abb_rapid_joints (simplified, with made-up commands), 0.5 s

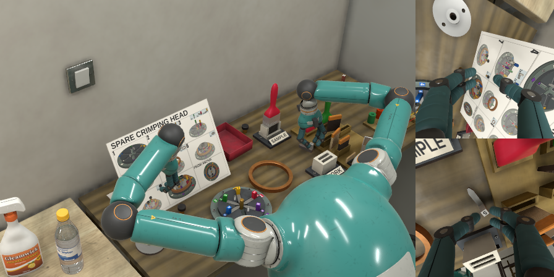R joints 92 92 -61 110 94 -97 145, 452 -384 847, -12 -16 -98, -22 -96 19, 16, tips 0 -17 146, 12 16 147, -12 16 147. L joints 115 86 -65 121 -88 88 80, 503 239 958, 32 0 -95, 91 29 30, 29, tips 0 24 145, 12 -23 147, -12 -23 146. Torso joints 362. Base. Camera -616 921 2172, 62 -48 -63, -60 -80 2
T_ROB_R: MoveAbsJ [91.9,91.7,-61.5,109.9,93.9,-97.1,145.1], v10, fine, tool0;
T_ROB_R: g_MoveTo 16.0;
T_ROB_R: Set_thumb [0.0,-16.6,145.8];
T_ROB_R: Set_index [11.5,16.5,146.8];
T_ROB_R: Set_middle [-11.5,16.3,146.9];
T_ROB_L: MoveAbsJ [114.7,85.8,-64.6,121.1,-88.2,88.2,80.2], v10, fine, tool0;
T_ROB_L: g_MoveTo 29.5;
T_ROB_L: Set_thumb [0.0,23.7,145.0];
T_ROB_L: Set_index [11.5,-23.1,146.7];
T_ROB_L: Set_middle [-11.5,-22.6,146.3];
Set_torso [361.9];
Set_base [0.0,0.0,0.0];

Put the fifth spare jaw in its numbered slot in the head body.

T_ROB_R: MoveAbsJ [90.9,91.4,-61.8,110.0,93.1,-95.9,145.2], v20, fine, tool0;
T_ROB_R: g_MoveTo 0.0;
T_ROB_R: Set_thumb [0.0,-11.6,144.9];
T_ROB_R: Set_index [11.5,11.1,147.2];
T_ROB_R: Set_middle [-11.5,5.2,147.0];
T_ROB_L: Set_thumb [0.0,23.8,145.0];
T_ROB_L: Set_index [11.5,-23.2,146.6];
T_ROB_L: Set_middle [-11.5,-21.9,146.2];
Set_base [0.1,0.0,0.0];
